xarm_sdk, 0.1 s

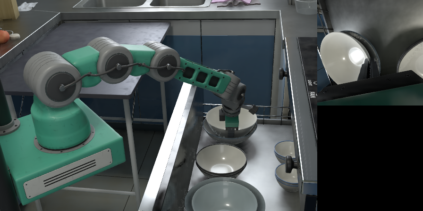R 736 100 80, 24 29 -93, -58 -72 -38, 4. Camera -216 -970 1011, 45 75 -48, 84 -54 -7
arm.set_servo_cartesian([736.4, 100.4, 80.4, -157.9, -0.2, -39.1])
arm.set_gripper_position(33)

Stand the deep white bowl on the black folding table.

arm.set_servo_cartesian([734.6, 96.3, 87.3, -157.8, -0.2, -39.3])
arm.set_gripper_position(0)
